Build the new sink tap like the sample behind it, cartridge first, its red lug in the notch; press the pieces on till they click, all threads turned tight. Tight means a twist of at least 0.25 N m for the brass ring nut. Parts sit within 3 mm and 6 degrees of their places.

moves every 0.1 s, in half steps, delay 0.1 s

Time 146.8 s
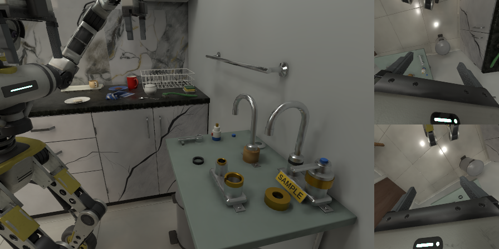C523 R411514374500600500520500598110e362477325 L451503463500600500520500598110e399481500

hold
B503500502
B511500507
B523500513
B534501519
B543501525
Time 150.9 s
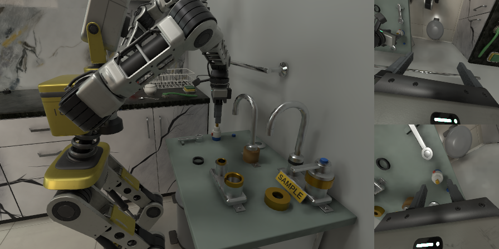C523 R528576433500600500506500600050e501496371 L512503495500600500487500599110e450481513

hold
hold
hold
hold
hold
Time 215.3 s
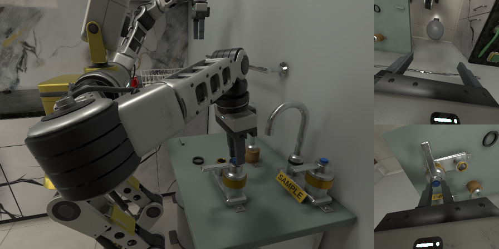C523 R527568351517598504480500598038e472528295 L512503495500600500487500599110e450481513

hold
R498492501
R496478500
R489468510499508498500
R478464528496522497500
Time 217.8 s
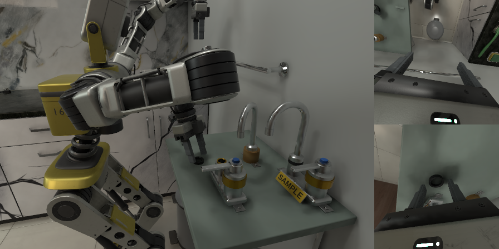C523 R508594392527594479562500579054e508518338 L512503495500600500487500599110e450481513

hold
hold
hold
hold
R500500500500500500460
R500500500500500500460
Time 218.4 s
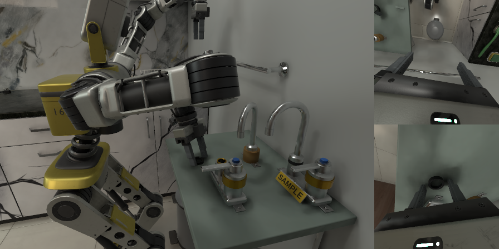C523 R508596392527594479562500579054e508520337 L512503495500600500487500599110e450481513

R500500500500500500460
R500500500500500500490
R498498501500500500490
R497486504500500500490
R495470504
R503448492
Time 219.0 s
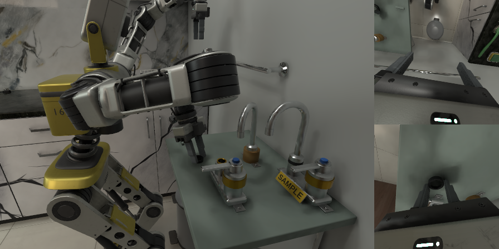C523 R508594392527594479562500579036e508519337 L512503495500600500487500599110e450481513

R516432473
R533432452
R547442434
R556466425e449502420
R554490426e454514431
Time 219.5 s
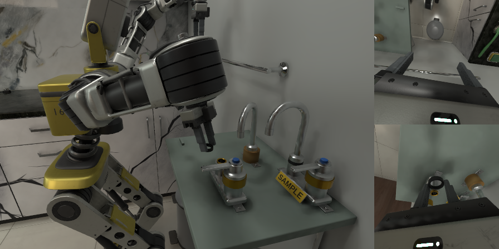C523 R515577381527594480562499579036e499514323 L512503495500600500487500599110e450481513

R540504444e468516455
R526508466e483516473
R511504486e493506490
R503502496
hold
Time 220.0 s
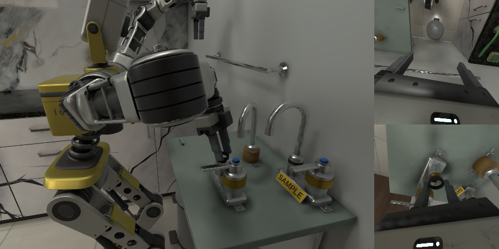C523 R523578370527594479562500579036e492517312 L512503495500600500487500599110e450481513

hold
R500500500
R500502500
R500508500
R500516500
R500520500
R500518500
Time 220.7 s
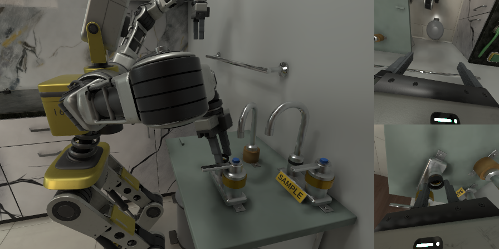C523 R523580370527594479562500579036e492518312 L512503495500600500487500599110e450481513

R500510500
hold
hold
R500504500500500500515
hold
hold
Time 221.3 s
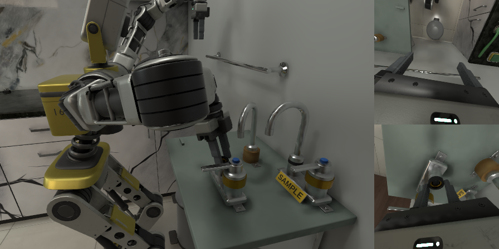C523 R523582370527594479562500579051e492519312 L512503495500600500487500599110e450481513

hold
R496490502
R492474506
R487448510504504498500
R483418517507514497500
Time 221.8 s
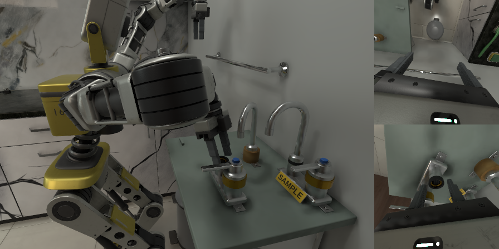C523 R522580370527594479562500579051e492518312 L512503495500600500487500599110e450481513

R484398518517530494500
R489388518530550493500e472460493
R508390516543570493500e469466490
R533398520554582497500e476478491
R560420525558586502500
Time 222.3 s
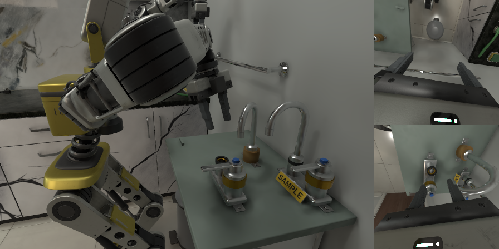C523 R520553375527596491585481548051e486508311 L512503495500600500487500599110e450481513

R579450532560588505500
R585480540558586511500
R580504549553584515500
R564516547543572517500e524504522
R543516535530550512500
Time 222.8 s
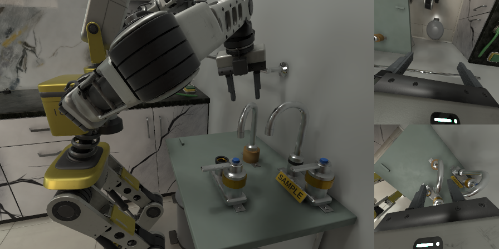C523 R540541385525594522590485459051e489509314 L512503495500600500487500599110e450481513

R525512519517528508500
R511508508506512504500
hold
hold
hold
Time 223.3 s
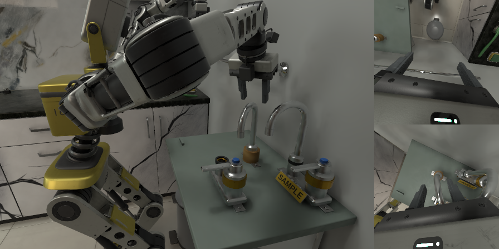C523 R546543390525592530577500436051e492509316 L512503495500600500487500599110e450481513

hold
hold
R497500499
hold
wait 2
R504512505500500500492
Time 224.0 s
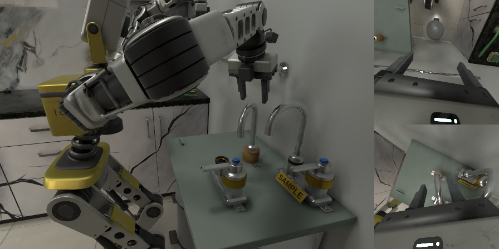C523 R546543390525592530577499436051e491509316 L512503495500600500487500599110e450481513

R509524509
R511536515500498500500
R514544516
R514548516
R511546515
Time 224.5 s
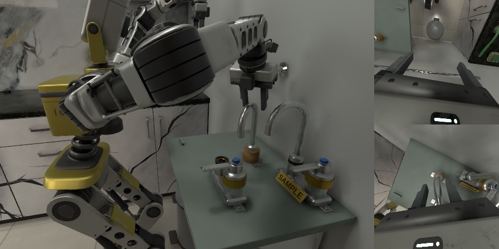C523 R548551392525592530578499437043e494511317 L512503495500600500487500599110e450481513

R509538514
R507528510
R504514505
hold
hold
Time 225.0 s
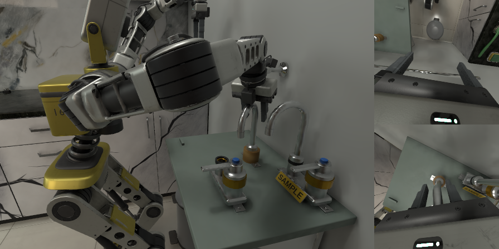C523 R551560395525592530578499437043e497514319 L512503495500600500487500599110e450481513

hold
hold
hold
R500498500
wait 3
R500500500500500500460
R500500500500500500460
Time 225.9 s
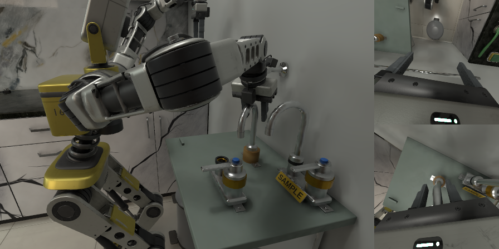C523 R551559395525592530578499437042e497514319 L512503495500600500487500599110e450481513

R500500500500500500471
hold
R499492498
R499476498
R499456498
R497446499e494474507
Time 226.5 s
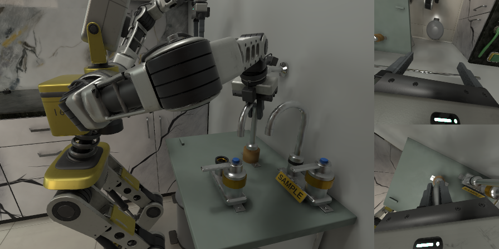C523 R551557395525592530578499437018e496514319 L512504495500600500487500599110e450481513

R489438490498508501500e487472500
R470436474497520504500e475470489
R449444453498536505500e460472472
R426462435496550506500e445480453
R413484423496558506500e439494445
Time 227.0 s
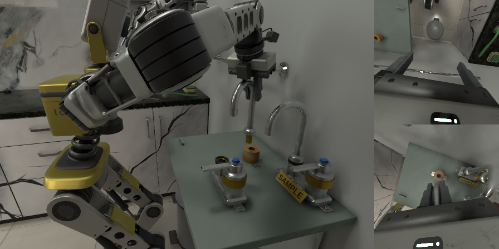C523 R544541389527593525567500426018e491506317 L512504495500600500487500599110e450481513

R413506423497562504500e439506445
R428520436496552502500
R452522458498536501500
R475516479499522503500
R489508492
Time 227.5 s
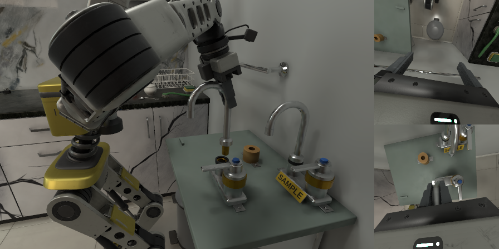C523 R524542372534594509525500403018e477508304 L512503495500600500487500599110e450481513

R497502499
R500500500500500500500
hold
R498504501500498500500
R498514501500496500500
R498522501
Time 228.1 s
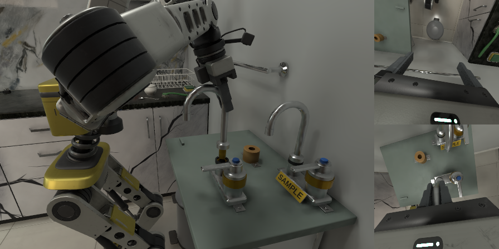C523 R523544371533594507522500402018e476509303 L512503495500600500487500599110e450481513

R500526500
R500524500
R500522500
R500522500
R498522501
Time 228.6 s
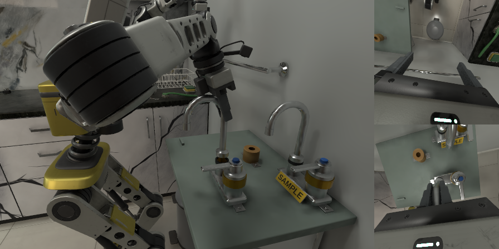C523 R523550371534594507523500403018e476512302 L512503495500600500487500599110e450481513

R498522501
R500522500
R500530500
R500538500
R502540499
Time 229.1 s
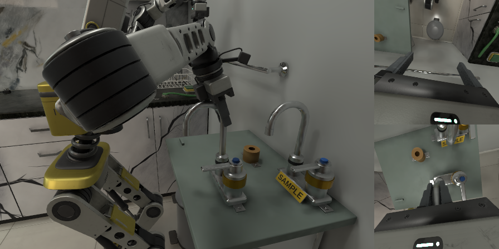C523 R523554372535593507523499403018e477513302 L511503495500600500487500599110e450481513

R498536501499500503500
R498530501
R498520501
R496510502e499492503
R496500502
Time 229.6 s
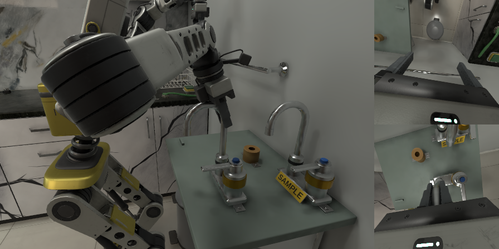C523 R523554371535593508523500403018e476514301 L512504495500600500487500599110e450481513

R496494502
hold
hold
R496494502499500503540
R496494502499500503540
R498496501499500503540
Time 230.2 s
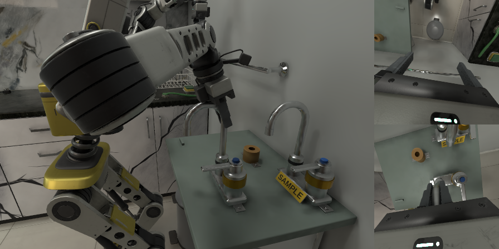C523 R523554371535593509523500403026e476513301 L512503495500600500487500599110e450481513

R500500500499500503540
R500502500498500501540
R500500500500500500514
R499498498
R495484498
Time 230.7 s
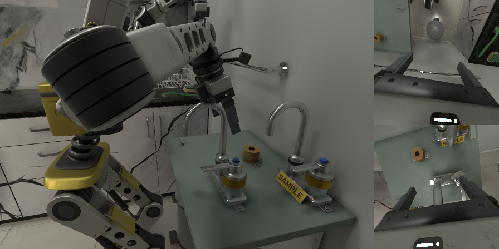C523 R523553371534594508523500403110e476512302 L512503495500600500487500599110e450481513

R489468496
R482450491499500503500
R475436479498500505500
R466424456495500513500
R462420434495500522500
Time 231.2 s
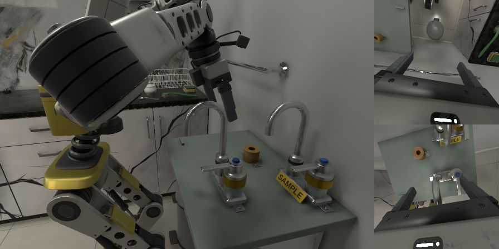C523 R519543369532594508523500403110e474510301 L512503495500600500487500599110e450481513

R462424423493500532500
R462432423491500537500e482474504
R469448439491500533500e467454509
R478464457493500523500e457446511
R489482476494500511500e468462508
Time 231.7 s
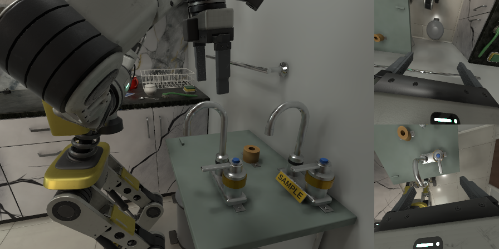C523 R509524351505600502523501403110e467505301 L512504495500600500487500599110e450481513

R498494490497500504500e486484504
hold
hold
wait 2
R500502500
hold
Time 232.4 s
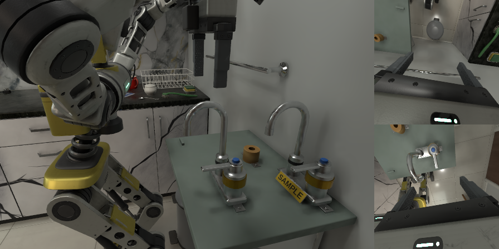C523 R507521347500600500523500403110e463500302 L512503495500600500487500599110e450481513

hold
hold
hold
hold
hold
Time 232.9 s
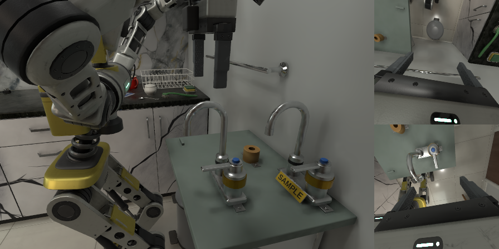C523 R507522348500600500523500403110e463500302 L512503495500600500487500599110e450481513

hold
hold
hold
hold
hold
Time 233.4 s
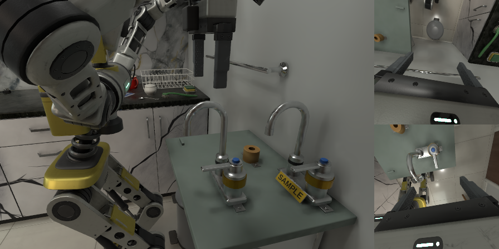C523 R507522347500600500523500403110e463500302 L512503495500600500487500599110e450481513

done
